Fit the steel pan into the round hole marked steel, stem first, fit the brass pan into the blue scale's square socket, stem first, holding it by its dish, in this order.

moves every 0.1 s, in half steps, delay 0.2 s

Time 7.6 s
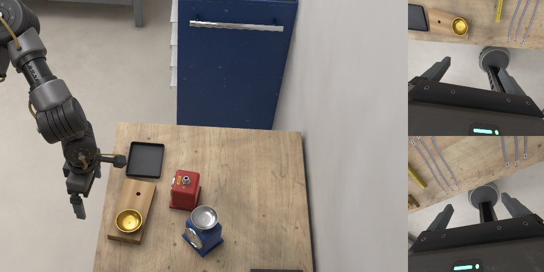C552 R447812342500600500479500402110e412703302 L444809442500600500479500402110e409711485

hold
R500504500 L500504500
R500514500e500514500 L500514500e500514500
R500530500e500530500 L500530500e500530500
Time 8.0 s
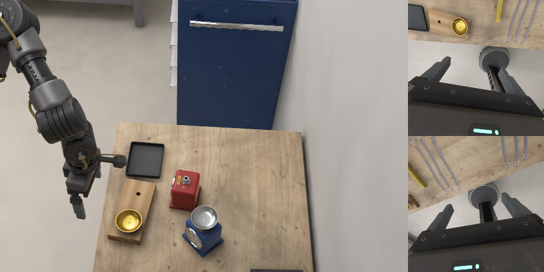C552 R447812342500600500479500402110e412703302 L444809442500600500479500402110e409711485

R500544500e500542500 L500542500e500542500
R500552500e504548500 L500552500e504548500
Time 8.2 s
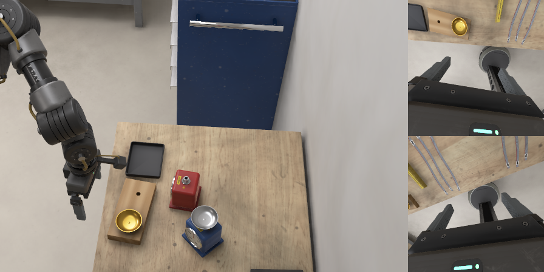C552 R447814342500600500479500402110e412704302 L444811442500600500479500402110e410712485

R499550498e503548501 L499550498e504548500
R499546498e502544499 L499546498e502544499
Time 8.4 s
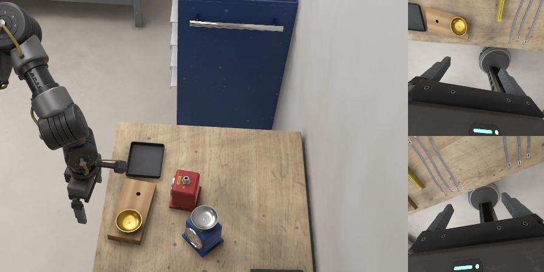C552 R447819342500600500479500402110e412708302 L444816442500600500479500402110e410716485

R500542500e500542500 L500542500e500542500
R498540501e500542500 L498540501e498542501
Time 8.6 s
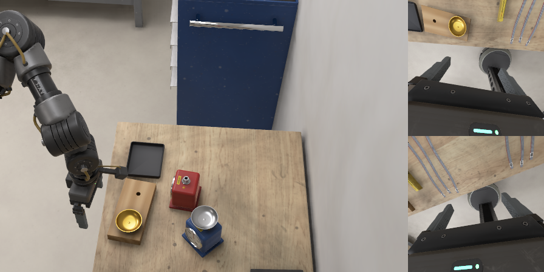C552 R447824342500600500479500402110e413714302 L444821442500600500479500402110e410721485

R500540500e498540501 L500538500e498542501
R500542500e500542500 L500542500e500542500
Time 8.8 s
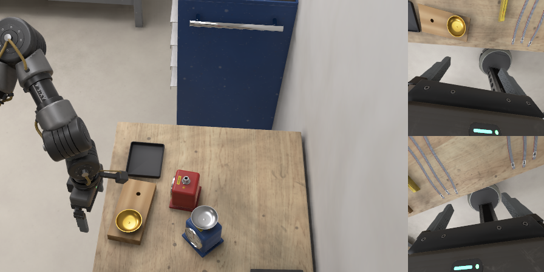C552 R447828342500600500479500402110e413718302 L444824442500600500479500402110e410725485

R499542498e500542500 L500542500e500542500
R500538500e499540498 L499540498e500540500
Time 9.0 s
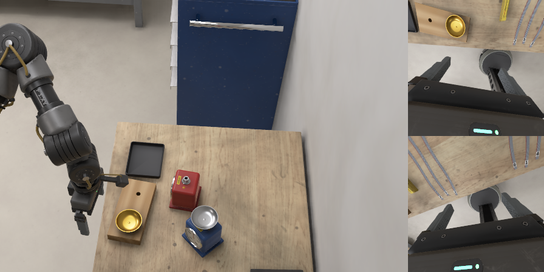C552 R447831342500600500479500402110e413722302 L444828442500600500479500402110e410729485

R499540498e499542498 L499540498e500542500
R500540500e497542499 L499538498e497540499
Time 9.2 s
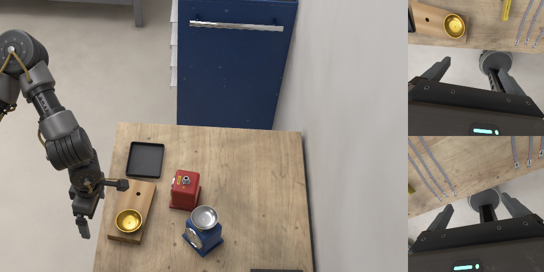C552 R447837342500600500479500402110e413727302 L444834442500600500479500402110e410734485

R500532500e493536499 L500530500e493536499
R500516500 L500516500e494522501
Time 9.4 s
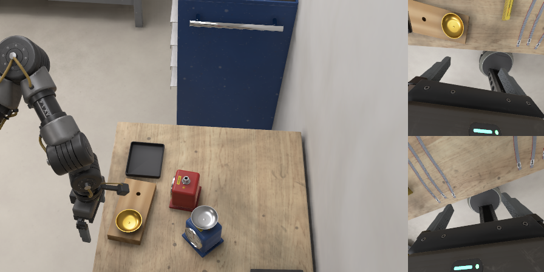C552 R447841342500600500479500402110e413731302 L444838442500600500479500402110e410738485

hold
hold
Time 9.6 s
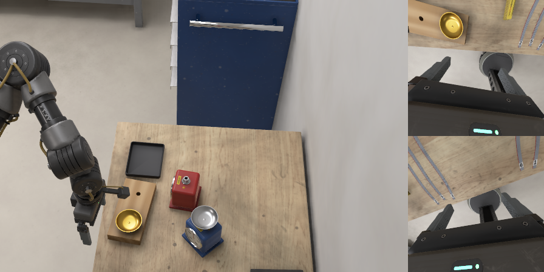C552 R447844342500600500479500402110e412735302 L444841442500600500479500402110e410742485

hold
hold
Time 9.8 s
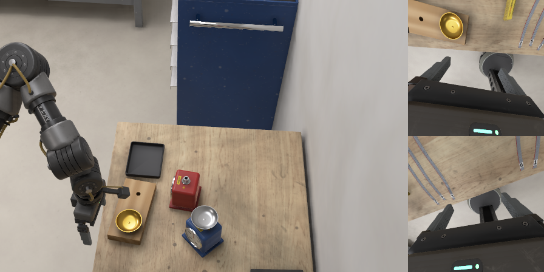C552 R447844342500600500479500402110e412736302 L444841442500600500479500402110e409743485

L521500503500500496488
L544498507497500490500
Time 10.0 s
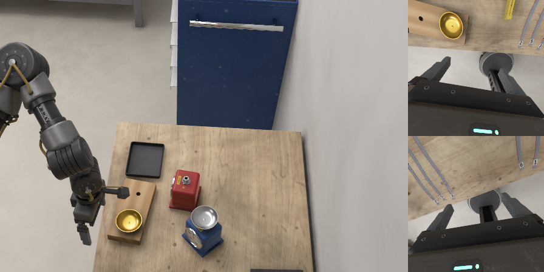C552 R447844342500600500479500402110e412736302 L444841442500600500479500402110e409743485

L571494511496500484500
L590494515495500478500
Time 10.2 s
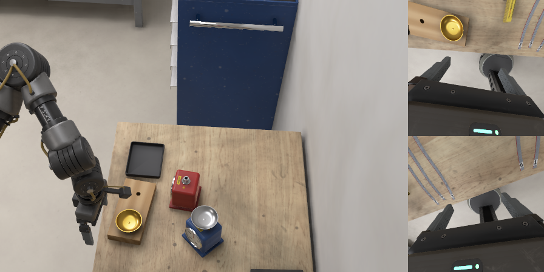C552 R447844342500600500479500402110e412736302 L445841442501600500479500402110e410743485

L607492518495500473500
L615492519495500473500
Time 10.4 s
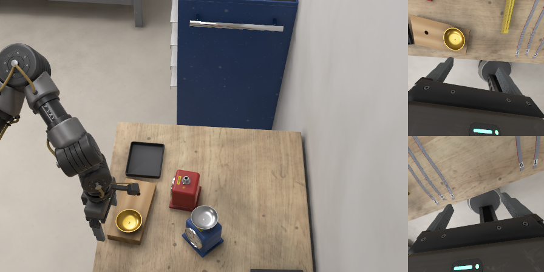C552 R447844342500600500479500402110e412736302 L452841443506600498479500402098e410744485

L619490519495500471500
L621490518495500471500
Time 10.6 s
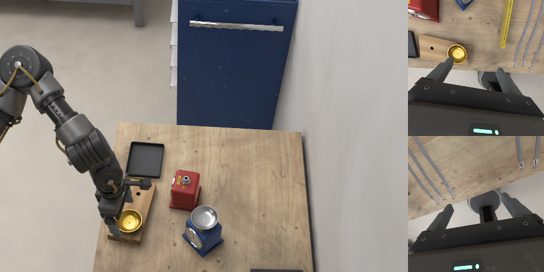C552 R447844342500600500479500402110e412736302 L466840445517598496479500402098e411746486

L618490517495500471500
L619490519494500470500
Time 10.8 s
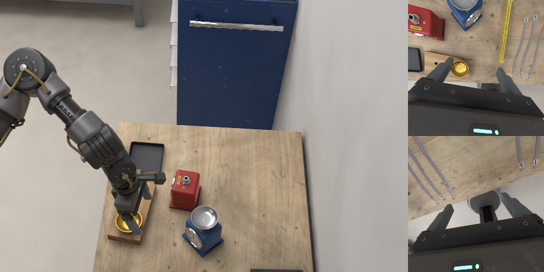C552 R447844342500600500479500402110e412736302 L478839447526596494479500402098e413747485

L617492519494500470500
L617496519495500471500
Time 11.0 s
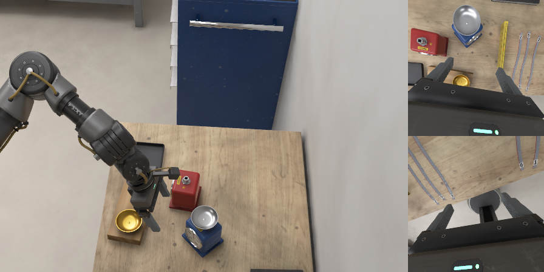C552 R447844342500600500479500402110e412736302 L487838448533594493479500402098e416749485

L606506516495500473500
L588518514495498478500
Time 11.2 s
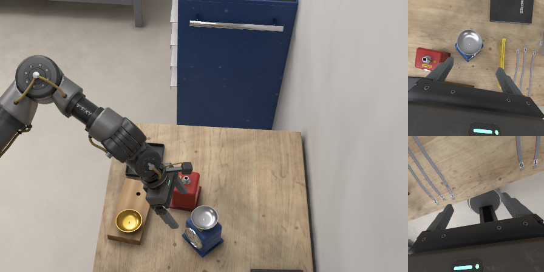C552 R447844342500600500479500402110e412736302 L502837451544589490479500402098e419752484

L555528508496498484500
L526530503
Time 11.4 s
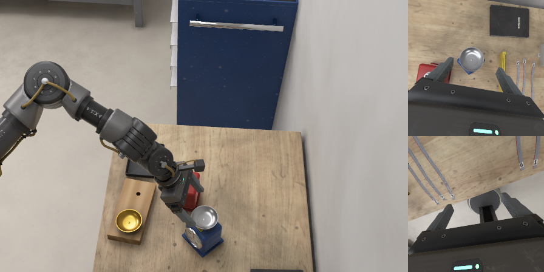C552 R447844342500600500479500402110e412736302 L513838452552585489479500402098e422755483

L506522499
L499512498
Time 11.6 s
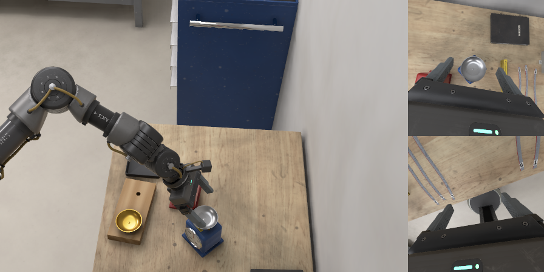C552 R447844342500600500479500402110e412736302 L517841453555583488479500402098e425758482

hold
L499502498
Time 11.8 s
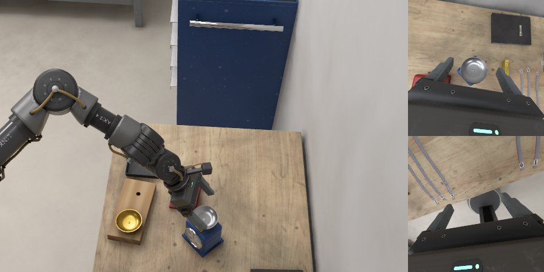C552 R447844342500600500479500402110e412736302 L518844453556582488479500402098e426760482

hold
hold
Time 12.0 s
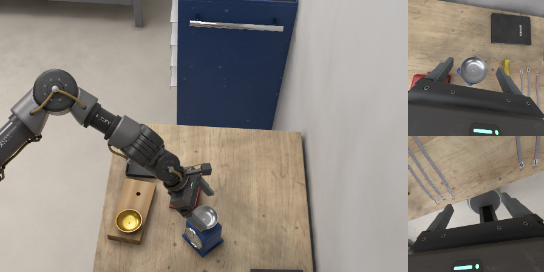C552 R447844342500600500479500402110e412736302 L518844453556582488479500402098e426760482

L498514501
L497528499
L497540499
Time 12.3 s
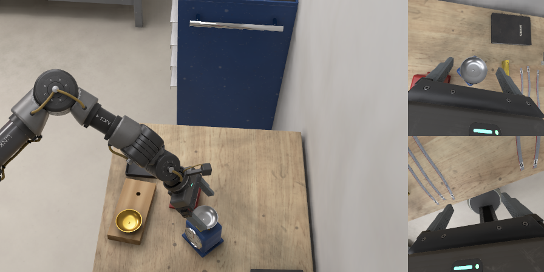C552 R447844342500600500479500402110e412736302 L518844453556582488479500402098e426760482

L500540500
L500534500
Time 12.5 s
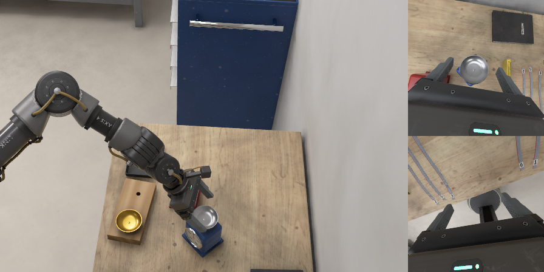C552 R447844342500600500479500402110e412736302 L518847453556582488479500402098e427762482

L499524498
L499512498
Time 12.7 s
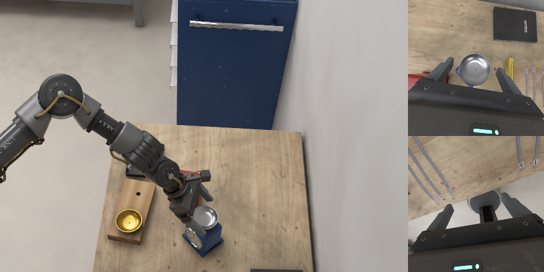C552 R447844342500600500479500402110e412736302 L518852453556582488479500402098e428764482

hold
L500500500
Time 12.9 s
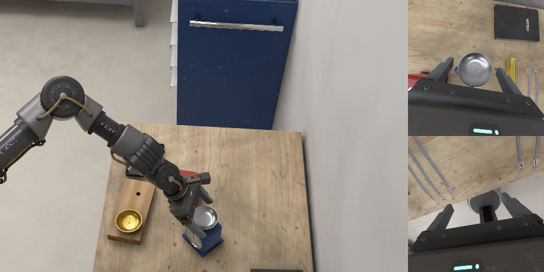C552 R447844342500600500479500402110e412736302 L518854453556582488479500402098e429765482

L500500500500500500460
L500500500500500500460
L500500500500500500460
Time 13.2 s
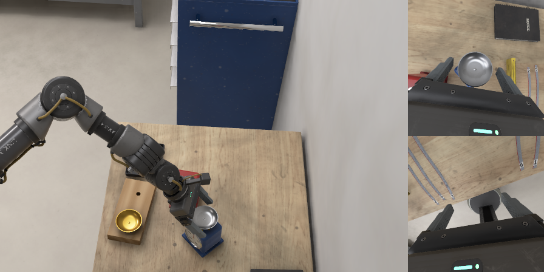C552 R447844342500600500479500402110e412736302 L518854453556582488479500402098e429765482

L500500500500500500460
L499498498500500500460
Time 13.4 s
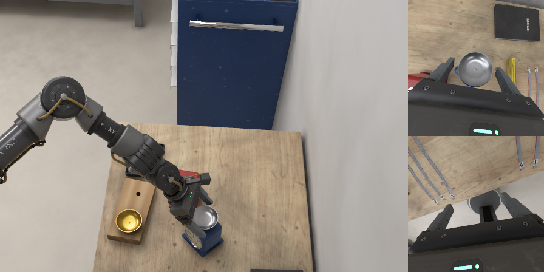C552 R447844342500600500479500402110e412736302 L518854453556582488479500402087e429765482

L499498498500500500490
L500496500500502500490
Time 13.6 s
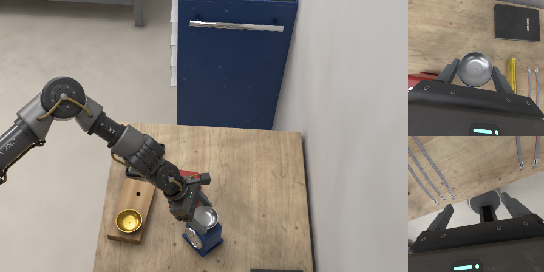C552 R447844342500600500479500402110e412736302 L518855453556582488479500402073e429766482

L500488500500502500490
L500476500
L499468498
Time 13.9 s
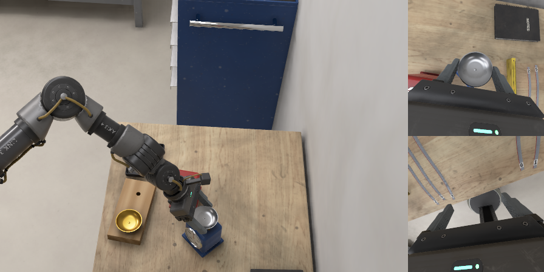C552 R447844342500600500479500402110e412736302 L518854453556582488479500402073e429765482

L499466498
L500468500
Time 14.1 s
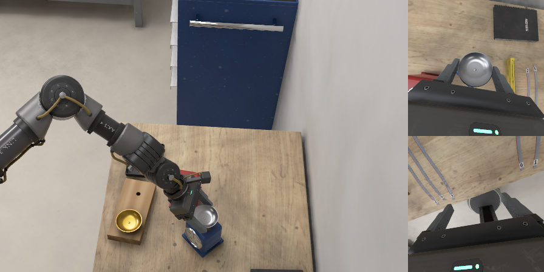C552 R447844342500600500479500402110e412736302 L518852453556582487478500402073e428764482

L500470500
L500482500
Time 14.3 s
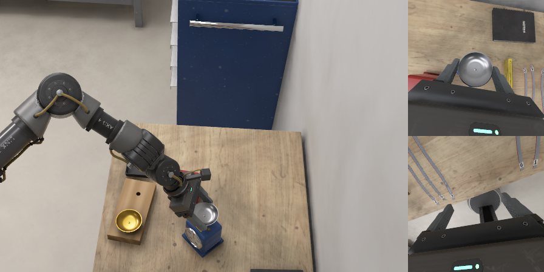C552 R447844342500600500479500402110e412736302 L518849453556582487478500402073e427763482

hold
hold
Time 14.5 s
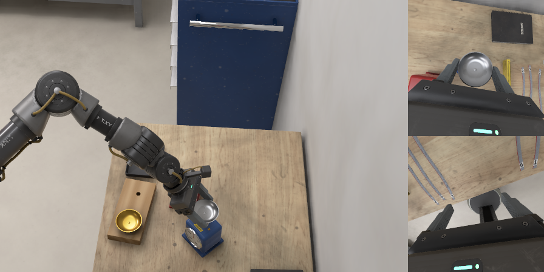C552 R447844342500600500479500402110e412736302 L518846453556582488479500402073e426761482

hold
hold
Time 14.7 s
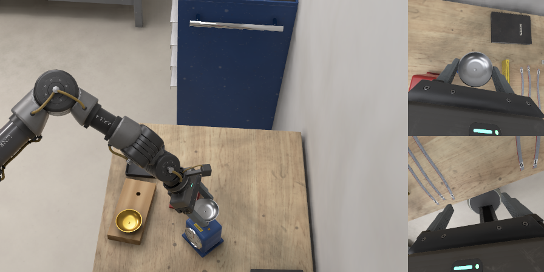C552 R447844342500600500479500402110e412736302 L518845453556582488478500402073e426761482

hold
L484498508
L468498521
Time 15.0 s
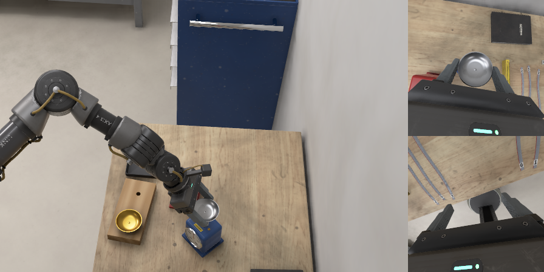C552 R447844342500600500479500402110e412736302 L518845453556582488479500402073e426761482

L449498537
R498498501 L436500546
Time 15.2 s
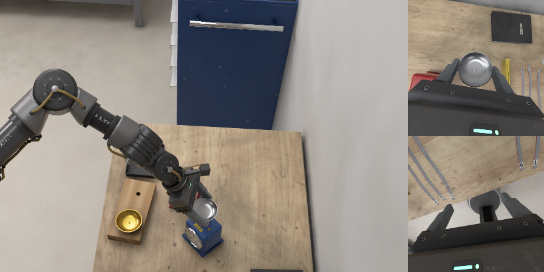C552 R447844341500600500479500402110e412736302 L516845454556582488479500402073e426761483

L425504551
L419508557
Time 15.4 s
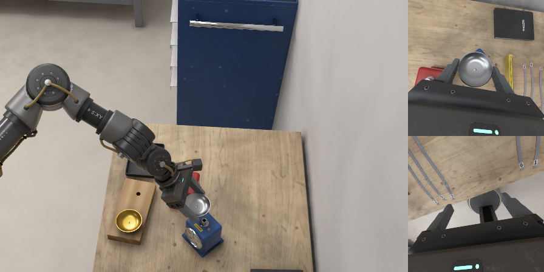C552 R447844342500600500479500402110e412736302 L511845458556582488479500402073e421762488

L418514559500498500500
L417520557e402612567
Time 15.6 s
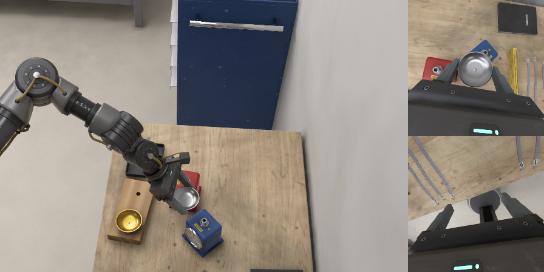C552 R447844342500600500479500402110e412736302 L503845464556582487479500402073e413764494

L423528552
L431532546e431700528
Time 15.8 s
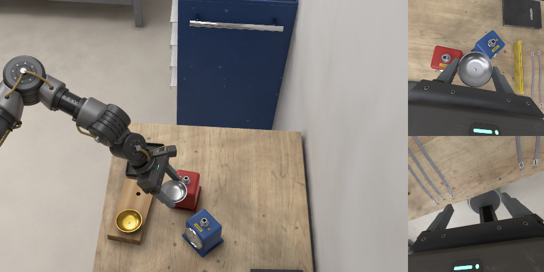C552 R447844342500600500479500402110e412736302 L497846469556582488479500402073e403771502

L434538542501502502500e444670504
L424546554e432612498
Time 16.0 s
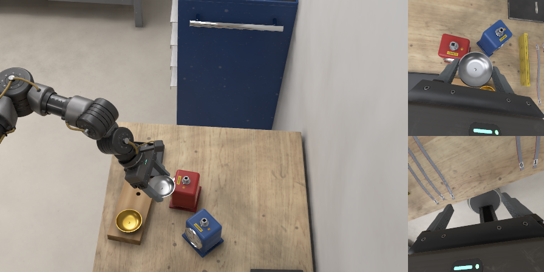C552 R447844342500600500479500402110e412736302 L487849475557581487479499402073e393788508

L432548548e426574499
L444550539e434536502
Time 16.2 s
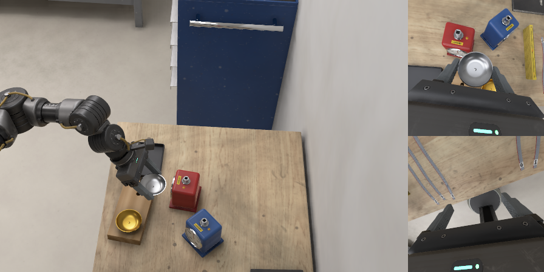C552 R447844342500600500479500402110e412736302 L480854480556581487478499402073e388807509

L464546527e450512503
R500500500 L483540515e470504502
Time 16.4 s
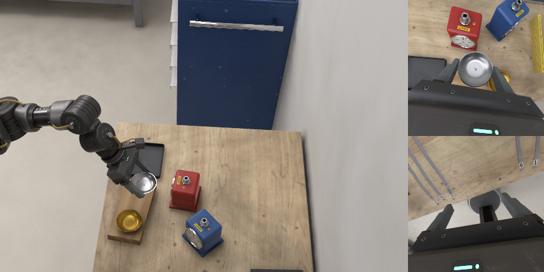C552 R447844341500600500479500402110e412736302 L475857483556582487478500402073e380816508

L496528504e487502500
L500518500
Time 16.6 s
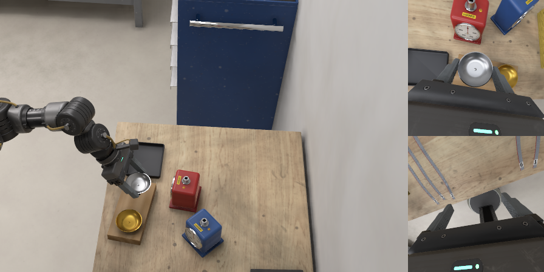C552 R447844342500600500479500402110e412736302 L471862486556582487478500402073e375818509

hold
hold
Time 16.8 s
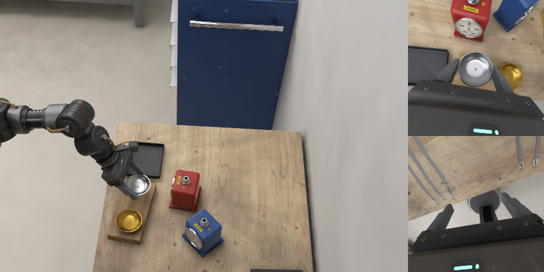C552 R447844342500600500479500402110e412735302 L470866487556582488478500402073e373818509

L500500500
R500500500
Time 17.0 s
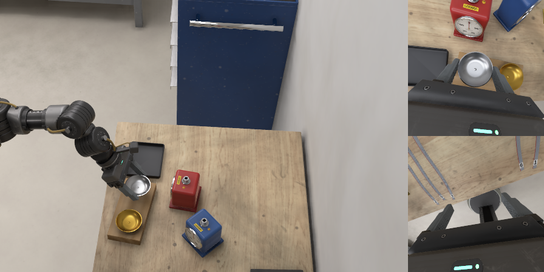C552 R447844341500600500479500402110e412735302 L470867487556582488478500402073e373818509

L499500498
hold
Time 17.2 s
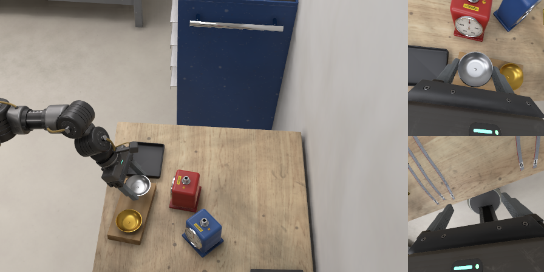C552 R447844342500600500479500402110e412735302 L470867487556582488479500402073e373818509

hold
hold
hold
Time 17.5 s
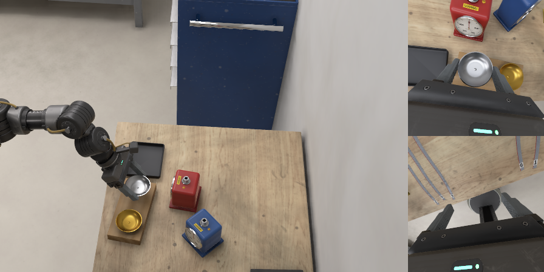C552 R447844342500600500479500402110e412736302 L470867487556582488479500402073e373818509

L498502501
L499506503
L498508501
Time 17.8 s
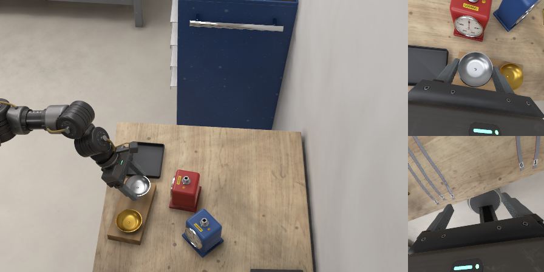C552 R447844342500600500479500402110e412736302 L470867487556582488479500402073e373818509

L500506500
L500506500
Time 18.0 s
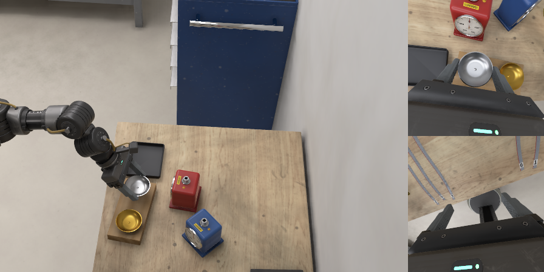C552 R447844342500600500479500402110e412736302 L470867487556582488479500402073e372819509

L500506500
L497506499
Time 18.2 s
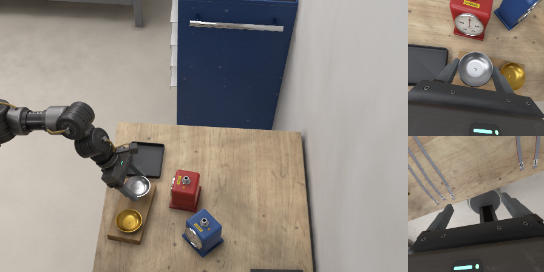C552 R447844342500600500479500402110e412736302 L470868487556582488479500402073e372819508

L499506498
L500506500
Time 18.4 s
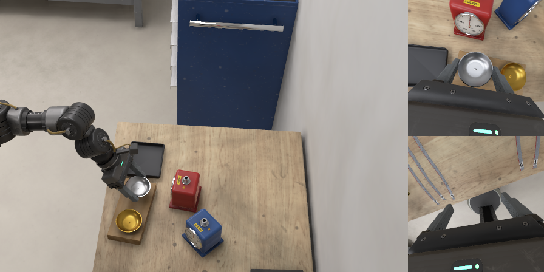C552 R447844342500600500479500402110e412736302 L470869487556582488478500402073e372819508

L500506500
hold
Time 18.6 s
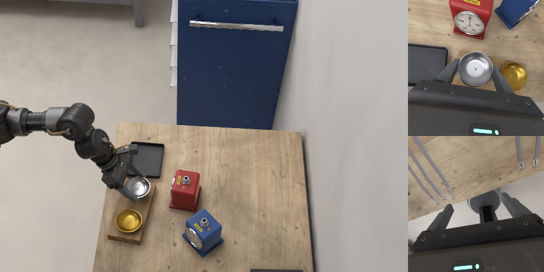C552 R447844342500600500479500402110e412736302 L470870487556582488478500402073e372820508

hold
hold
